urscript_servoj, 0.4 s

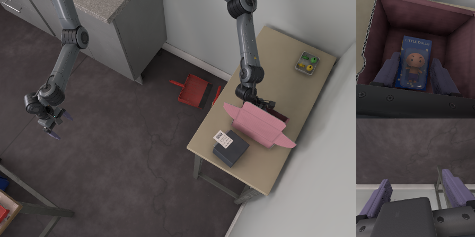R joints 23 -5 17 76 51 -91 50, 538 -337 851, 15 16 -98, -89 45 -7, 94. L joints 31 49 -43 61 -29 -46 -71, 573 585 834, 37 46 -81, 78 -62 0, 56. Torso joints 515. Base. Camera 1009 213 2040, -37 -1 -93, 6 100 -4
servoj([0.3958, -0.0793, 0.2991, 1.3293, 0.8949, -1.5835, 0.8745]) # right
rq_move(0) # right
servoj([0.5409, 0.8605, -0.7570, 1.0664, -0.5129, -0.8056, -1.2440]) # left
rq_move(104) # left
set_torso([0.515])
set_base([0.000, 0.000, 0.0000])

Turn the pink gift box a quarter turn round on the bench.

servoj([0.4763, 0.9810, -0.6483, 1.3120, -0.7073, -0.8820, -1.1088]) # left
rq_move(115) # left
set_base([0.000, 0.000, 0.0003])
